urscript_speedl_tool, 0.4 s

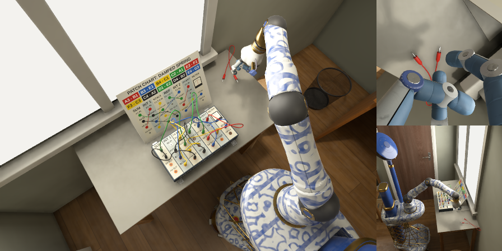R 226 813 577, -26 97 0, -77 -20 60, 26, tips 0 28 102, 15 9 147, -15 9 146. Base. Camera 995, 1 93 37, 100 -1 0

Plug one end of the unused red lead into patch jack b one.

speedl(in_tool([-0.182, -0.019, 0.196, 0.03, -0.46, 0.84]), a=5)
rq_move(209)
set_thumb([0.000, 0.000, 0.000])
set_index([0.000, 0.000, 0.000])
set_middle([0.000, 0.000, 0.000])
set_base([0.000, 0.000, 0.000])
